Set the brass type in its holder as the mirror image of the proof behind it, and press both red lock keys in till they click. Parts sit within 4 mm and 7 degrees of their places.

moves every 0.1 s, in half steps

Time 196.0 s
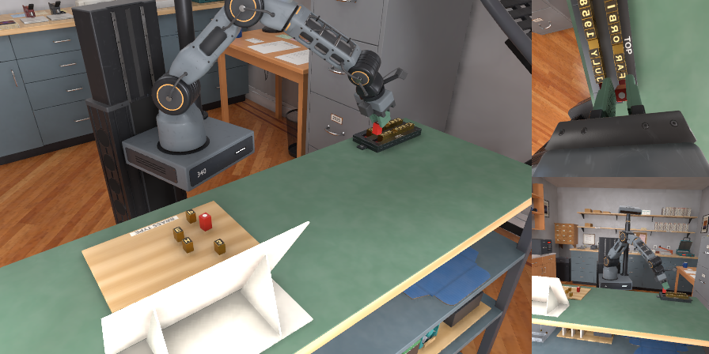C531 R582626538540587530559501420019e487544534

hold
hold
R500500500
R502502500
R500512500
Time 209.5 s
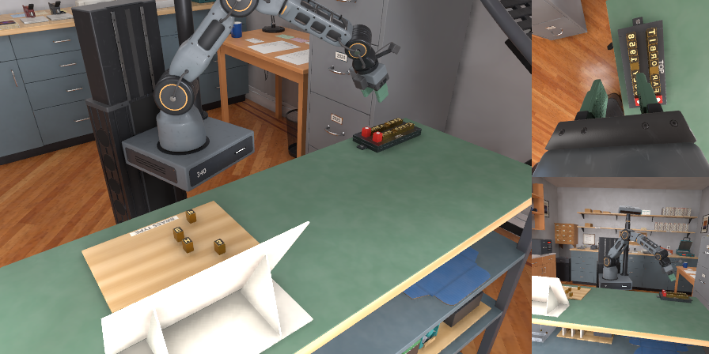C531 R583613563540587529559500419047e482540543

R541474600500500500509
R539476598
R538478594502500500505
R530482577
R522486556
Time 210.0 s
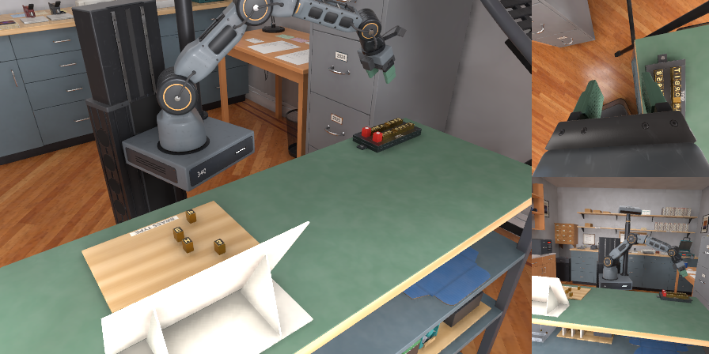C531 R592607587540587529559500419060e490547553

R511492529
hold
R500500500
hold
hold
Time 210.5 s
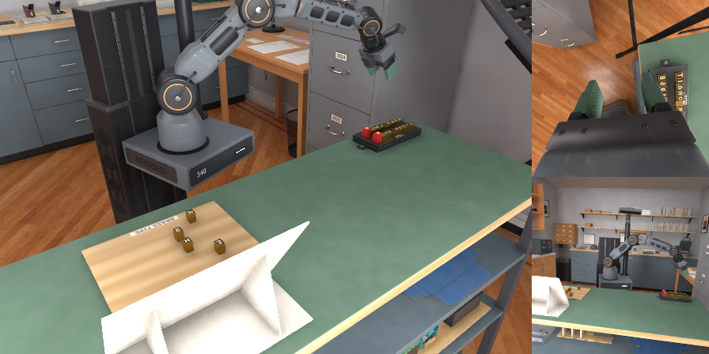C531 R592607589540587530559500419060e491549555

hold
hold
hold
hold
hold
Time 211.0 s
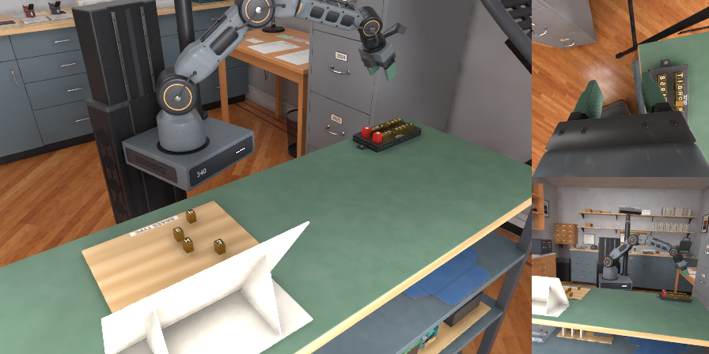C531 R592607589540586530559500419060e491549555

done
